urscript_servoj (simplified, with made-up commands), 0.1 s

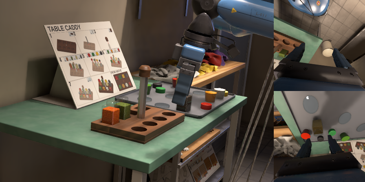R joints 48 10 84 14 -80 -47, 436 -526 116, 34 -1 -94, 4 100 0, 56. L joints 6 -33 134 0 -91 0, 267 238 174, 17 3 -98, -12 99 0, 94. Torso joints 830. Base. Camera 46 1284 422, 30 -93 -23, -94 -32 8
right: servoj([0.8332, 0.1668, 1.4680, 0.2509, -1.3917, -0.8120])
right: rq_move(102)
left: servoj([0.1129, -0.5846, 2.3439, -0.0055, -1.5850, 0.0087])
left: rq_move(0)
set_torso([0.830])
set_base([0.000, 0.000, 0.0000])

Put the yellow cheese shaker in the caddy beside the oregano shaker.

right: servoj([0.8341, 0.1643, 1.4648, 0.2483, -1.3833, -0.8016])
set_base([0.000, 0.000, 0.0001])
